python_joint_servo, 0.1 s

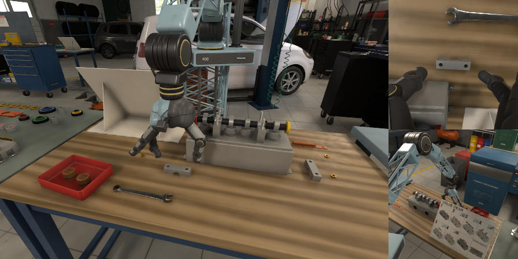R joints 14 53 -12 86 16 43 81, 764 -280 72, 0 1 -100, -40 -91 -1, 98, tips 0 -62 176, 30 122 159, 0 59 178, -30 124 157. Torso joints 579. Base. Camera 1221 -312 394, -87 16 -47, 18 98 0
arm.servo_j([0.244, 0.933, -0.213, 1.501, 0.273, 0.745, 1.410])
arm.gripper.move(0.098)
arm.move_thumb(0.000, -0.062, 0.176)
arm.move_index(0.030, 0.122, 0.159)
arm.move_middle(0.000, 0.059, 0.178)
arm.move_ring(-0.030, 0.124, 0.157)
torso.move(0.579)
base.move(0.000, 0.000, 0.000)

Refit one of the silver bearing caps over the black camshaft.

arm.servo_j([0.237, 0.960, -0.216, 1.500, 0.274, 0.716, 1.414])
arm.move_index(0.030, 0.126, 0.155)
arm.move_ring(-0.030, 0.125, 0.156)
